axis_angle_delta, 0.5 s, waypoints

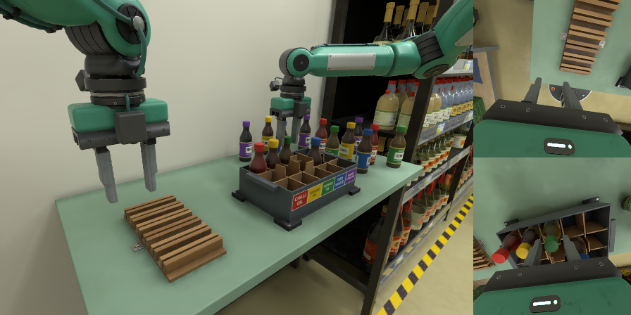R 509 -115 146, 1 1 -100, 0 -100 -1, 44. L 367 341 182, 0 0 -100, 8 -100 0, 44. Base. Camera 7 407 353, 77 -53 -35, -56 -83 2

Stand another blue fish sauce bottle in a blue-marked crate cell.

right position: 2.1 -2.0 5.1
left position: 0.0 0.0 0.0
base: 0.0 0.0 0.0
